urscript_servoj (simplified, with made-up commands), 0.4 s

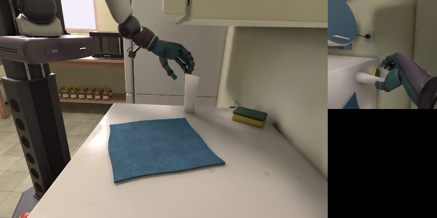R joints 9 45 32 123 3 -40 -82, 543 173 975, 67 -22 -71, 37 93 7, 50, tips 15 15 124, 21 79 126, 4 79 125, -12 80 122, -27 81 109. Torso joints 772. Camera 814 -469 1135, -42 82 -39, 88 47 3
servoj([0.1567, 0.7817, 0.5543, 2.1459, 0.0487, -0.6925, -1.4398])
rq_move(123)
set_thumb([0.015, 0.015, 0.124])
set_index([0.021, 0.079, 0.126])
set_middle([0.004, 0.079, 0.125])
set_ring([-0.012, 0.080, 0.122])
set_little([-0.027, 0.081, 0.109])
set_torso([0.772])

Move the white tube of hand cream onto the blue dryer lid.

servoj([0.1833, 0.8363, 0.5399, 2.0789, -0.0119, -0.6620, -1.4329])
rq_move(159)
set_thumb([0.015, 0.022, 0.125])
set_index([0.021, 0.071, 0.126])
set_middle([0.004, 0.072, 0.125])
set_ring([-0.012, 0.072, 0.122])
set_little([-0.027, 0.074, 0.109])
